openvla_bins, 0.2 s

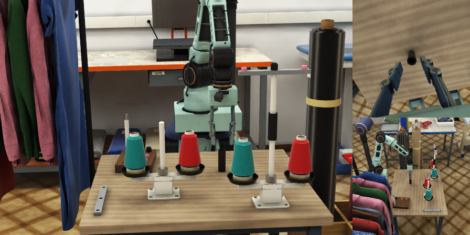R 160 72 1776, 2 96 26, -100 3 -2, 48. Base. Camera 656, -2 -97 -26

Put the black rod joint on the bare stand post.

128 140 132 128 128 128 89 128 128 128
